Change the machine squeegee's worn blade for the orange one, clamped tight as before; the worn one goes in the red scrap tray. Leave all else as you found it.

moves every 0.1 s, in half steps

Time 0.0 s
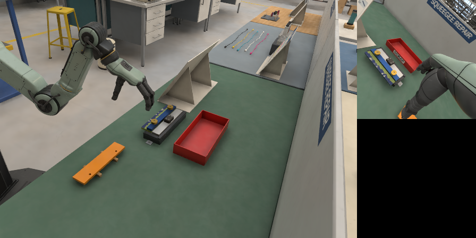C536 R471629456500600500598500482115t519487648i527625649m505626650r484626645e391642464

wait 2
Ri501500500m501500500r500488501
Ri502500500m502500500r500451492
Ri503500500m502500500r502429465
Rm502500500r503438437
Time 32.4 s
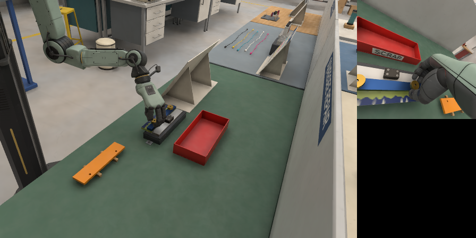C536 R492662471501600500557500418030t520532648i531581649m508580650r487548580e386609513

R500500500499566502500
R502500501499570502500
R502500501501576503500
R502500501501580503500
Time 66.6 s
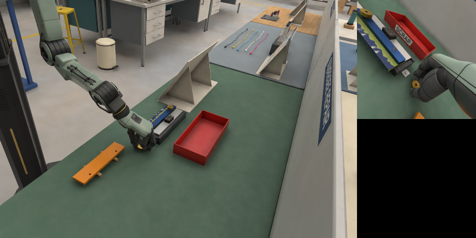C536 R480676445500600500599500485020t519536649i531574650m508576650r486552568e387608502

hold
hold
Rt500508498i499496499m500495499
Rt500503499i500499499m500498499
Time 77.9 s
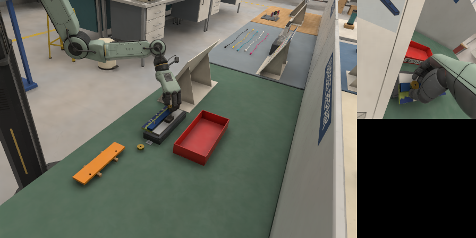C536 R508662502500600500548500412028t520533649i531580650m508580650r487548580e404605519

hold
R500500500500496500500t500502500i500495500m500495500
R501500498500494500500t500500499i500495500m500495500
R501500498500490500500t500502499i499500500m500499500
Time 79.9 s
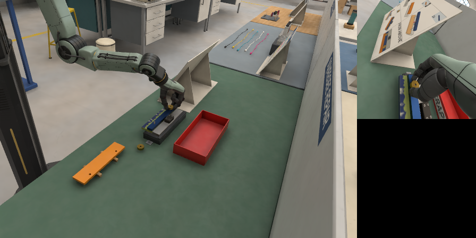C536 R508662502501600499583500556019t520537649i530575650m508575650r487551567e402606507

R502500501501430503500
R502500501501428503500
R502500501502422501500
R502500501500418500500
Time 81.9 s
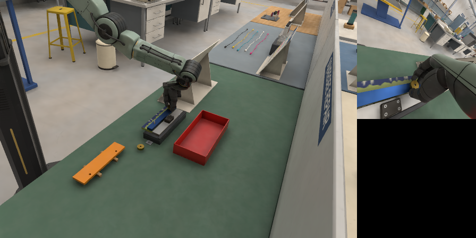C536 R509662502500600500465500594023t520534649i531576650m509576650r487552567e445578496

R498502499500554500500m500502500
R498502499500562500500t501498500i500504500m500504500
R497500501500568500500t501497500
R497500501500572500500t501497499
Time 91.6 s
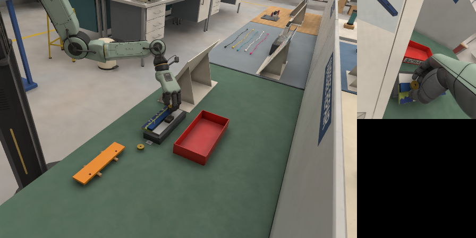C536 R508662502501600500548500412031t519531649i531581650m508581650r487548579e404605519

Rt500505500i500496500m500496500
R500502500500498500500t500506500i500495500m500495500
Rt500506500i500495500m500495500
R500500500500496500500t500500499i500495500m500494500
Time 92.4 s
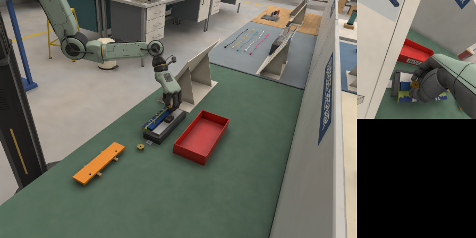C536 R508662502500600500560500420021t520535649i531575650m508575650r487548579e402606518

R499500502500454500500t501513497i499496499m500496498
R500500500500442500500i499494498m499495498r500500496
R501500498500440500500t500511497r500500497
R501500498501444498500r500500497
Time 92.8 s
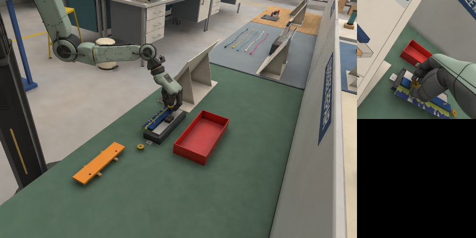C536 R508662503499600500585500447020t520536649i530575650m508575650r487548574e395608515

R500500500501446498500m500495498r500501497
R500500500500448500500
R501500498502448501500r500501497
R501500498503446499500
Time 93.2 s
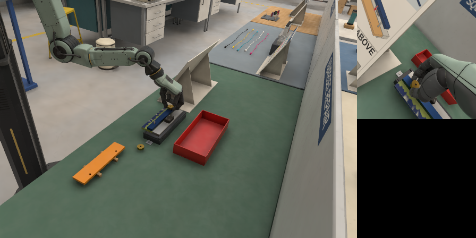C536 R508662503499600500600500491020t519536649i530575650m508575650r487550570e393608513

R500500500501446498500r500501497
R500500500500446500500
R500500500500444500500
R500500500502442501500r500501499
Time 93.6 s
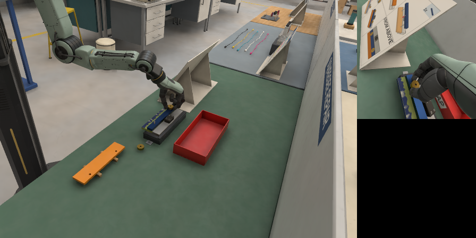C536 R508662502500600500594500534020t519536649i530575650m508575650r487550568e397607510

R502500501502438501500
R502500501500434500500
R500500500499430502500
R500500500501426503500
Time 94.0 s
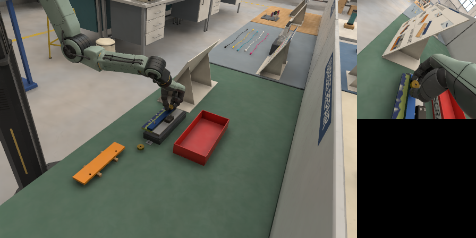C536 R508662502500600499565500576020t519536649i530575650m508575650r487551568e409603504

R502500501501422503500
R502500501501420503500
R500500500501420503500
R500500500499424502500
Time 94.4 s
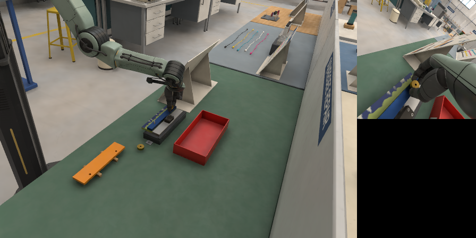C536 R508662502501600500509500600020t520536649i530575650m508575649r487551568e427593498

R501498503499430502500
R501498503499438502500
R499500502499444502500
R499500502499454502500
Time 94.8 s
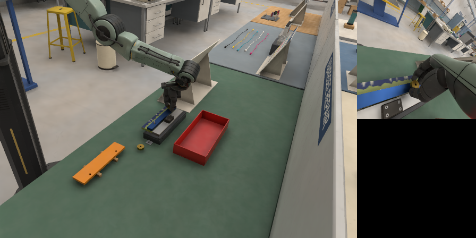C536 R508662502501600500464500593020t520536649i530575650m508574649r487551568e444579496

R499498502499464502500
R499498502499480502500
hold
hold
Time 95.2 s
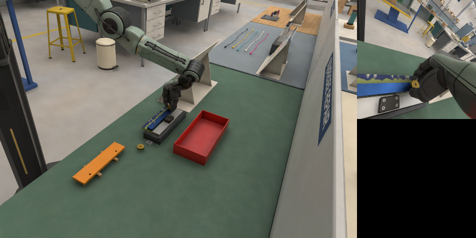C536 R508662502501600501453500588020t520536649i530575650m508574649r487551568e450572496

R499500502497502501500t499508498i500496499m500497499
R499500502497506501500t500502500i500499500m500499500
R499500502499518502500t500499500i500501500m500501500
R499500502500532500500
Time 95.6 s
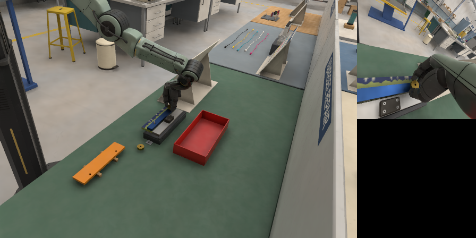C536 R509662502500600500459500591021t520535649i531575650m508575650r487551568e448575496

R498500499500544500500i500501500m500501500
R498500499500554500500t501500500i500501500m500502500
R498502499500562500500t501497500i500504500m500504500
R497502501501568498500t501496500
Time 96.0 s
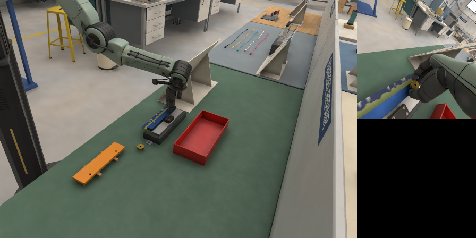C536 R509662502499600500505500600027t520533649i531578650m508578650r487551568e434588497

R497502501501572498500
R500502500500578500500t500499500m500502500r500498504
R500502500500582500500t499501500r500497507
R498500499499578497500r500497508
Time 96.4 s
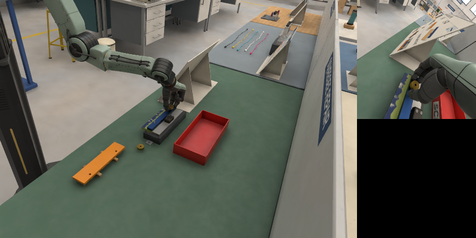C536 R508662503499600500561500579030t520531649i531580650m508580650r487549573e415600501

R498500499499574497500r500499507
R500502500498572499500r500500505
R502502501498568499500
R500500500499562497500r500500502
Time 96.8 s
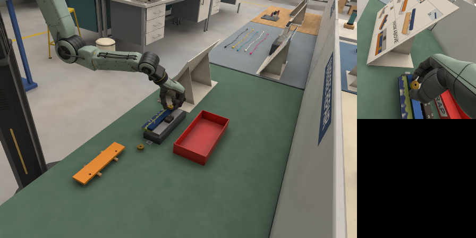C536 R508662502499600500593501537030t520531649i531580650m508581650r487548579e401606508

R500500500499558497500
R500502500498556499500
R500502500498556499500
R500502500498554499500
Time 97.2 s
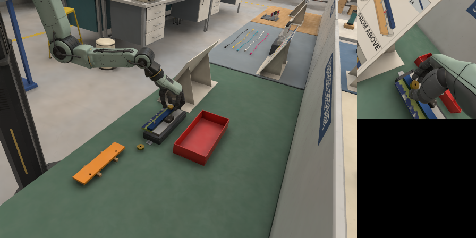C536 R508662502500600501600500494030t520531649i531580650m508581650r487548579e393608512

R502500501498554499500
R500500500497554501500
R500500500499554502500
R502500501500554500500
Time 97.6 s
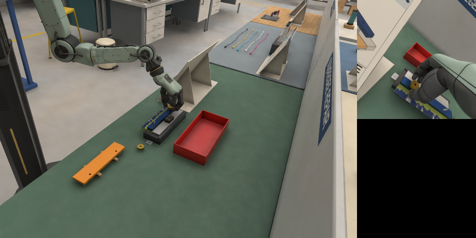C536 R508662502500600501589500453030t520531649i531580650m508581650r487548579e393608515

R500502500497556501500
R500502500497560501500
R501500503499560502500
R501500503499550502500
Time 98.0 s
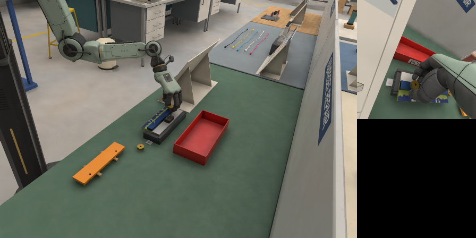C536 R508662503500600501559500420030t520531649i531580650m508581650r487548579e399607517

R500500500497538501500
R501500498499520502500
R500498500499506502500
hold
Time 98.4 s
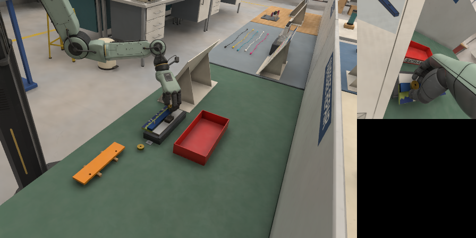C536 R508662502500600500548500412030t520531649i531580650m508581650r487548579e404605519

hold
Rt500503500i500499500m500499500
R500502500502498501500t500506500i500495500m500496500
Rt500506500
R500500500500496500500t500502500i500495500m500496500
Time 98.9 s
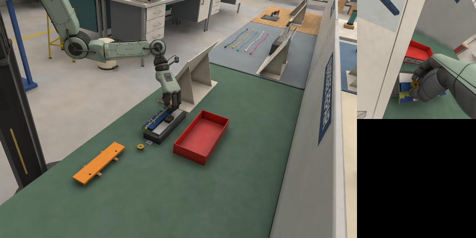C536 R508662503500600500549500413024t520534649i531578650m508578650r487548579e404605519

R500500500498494499500t500500499i500498500m500496500
R500500500500490500500i500500499m500495500
R500500500500480500500t500504499i500498500m501500500
R500500500500468500500t500508498i499496499m500499499r500500499
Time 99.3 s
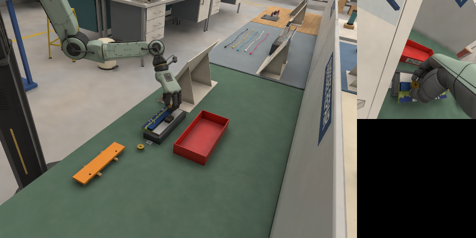C536 R508662502500600500555500416023t520534649i531576650m508575650r487548579e402606518

R500500500501454498500t500509499r500500496
R498500499501444498500
R499498497500440500500m500498499r500500496
R501500498500442500500t499508498i500496499m500497499r500500497
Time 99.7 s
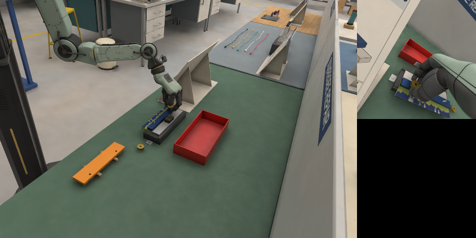C536 R508662503499600500585500447020t521536649i530575650m508576650r487548575e395608515

R501500498501446498500t499509498m500496499r500500497
R501500498501448498500t499510497i500495498m500496498r500501497
R501500498501446498500t499511497i499495499r500501497
R501500498500446500500r500501497
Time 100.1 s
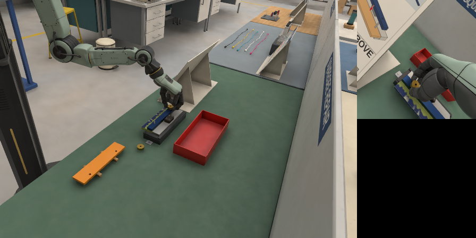C536 R508662503500600500599500486019t520537649i531574650m508575649r487549572e392608513

R501500498502446501500r500501497
R503500499503446499500
R503498499501444498500
R501498498500442500500r500502498
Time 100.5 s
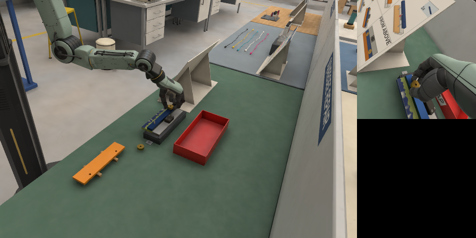C536 R508662503500600499596500528019t520537649i531574650m508576649r487550569e397607510

R503500499502438501500
R503500499502434501500
R502500501502430501500
R502500501501426503500
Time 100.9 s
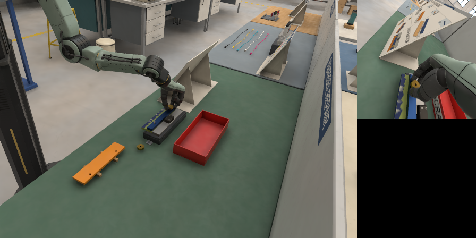C536 R508662502501600500570500571019t520537649i531574650m508576649r487552567e408603504

R502500501499422502500
R502500501500418500500
R502498501502420501500
R502498501501424503500
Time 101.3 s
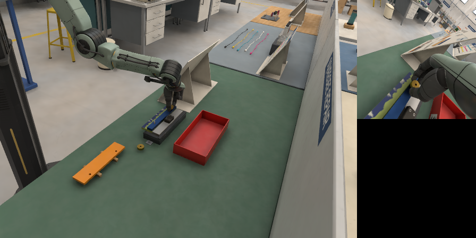C536 R508662502501600500517500599019t520537649i531574650m508575649r487552567e427593498

R501498503501430503500
R501498503501436503500
R501500503499444502500
R501500503499454502500
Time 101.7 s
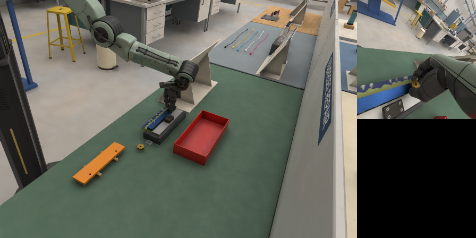C536 R508662502501600500468500595019t520537649i531574650m508575649r487552567e444579496

R501498503499464502500
R501498503499480502500
hold
hold
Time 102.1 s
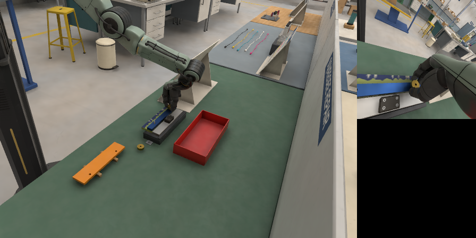C536 R508662502500600500453500588019t520537649i531575650m508575649r487552567e450572496

Rt499507498i500497499m500498499
R499500502500506500500t500502500i500499500m500499500
R501500503500518500500t500499500i500501500m500501500
R499500502500532500500
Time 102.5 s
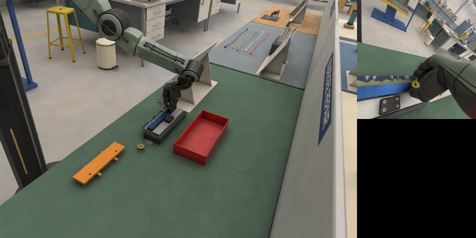C536 R509662502500600500459500591021t520535649i531575650m508576649r487552567e448575496

R499500502500546500500i500501500m500501500
R497500501500554500500t500500499i500501500m500502500
R497500501500562500500t501498500i500504500m500504500
R499502502500568500500t501497500m500503500
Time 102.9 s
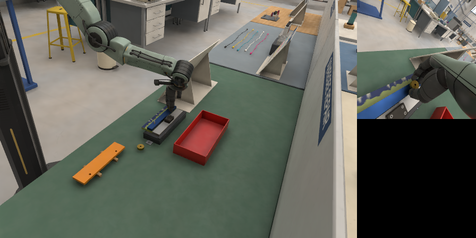C536 R509662502500600499498501600025t520533649i531577650m508578649r487552567e434588497

R498502499500572500500t501497500m500501500
R498500499501578498500t500498500r500500501
R500500500501582498500t499500500i500501500r500498505
R498502499500580500500m500501501r500498506
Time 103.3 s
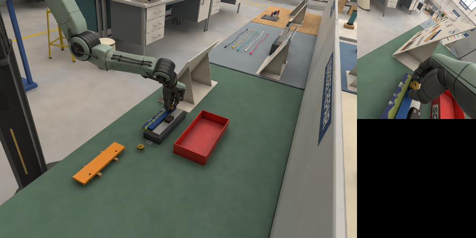C536 R509662502499600500554500584030t520531649i531580650m508579649r487551568e415600501

R497502501500576500500r500499506
R499500502499572497500r500499507
R502500501499566497500r500499506
R500502500498564499500r500499505
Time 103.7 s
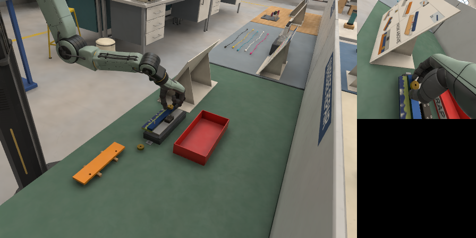C536 R508662503499600501590500543030t520531649i531581650m508580650r487549577e401606508

R500502500498560499500
R500500500498556499500
R500500500498554499500
R500502500498554499500
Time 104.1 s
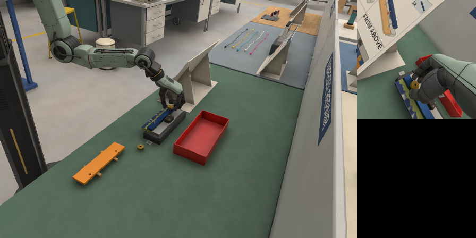C536 R508662502500600501600500500030t520531649i531581650m508580650r487549580e394608512

R500502500498554499500
R500500500498554499500
R500500500500554500500
R502500501499554502500
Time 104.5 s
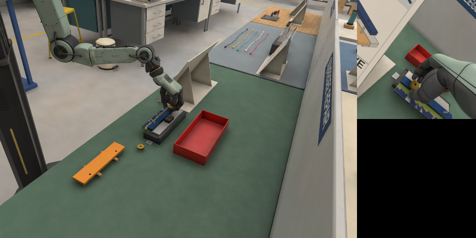C536 R508662502500600501591500459030t520531649i531581650m508580650r487549580e393608515

R502502501499556502500
R502502501497560501500
R500500500497560501500
R500498500499552502500
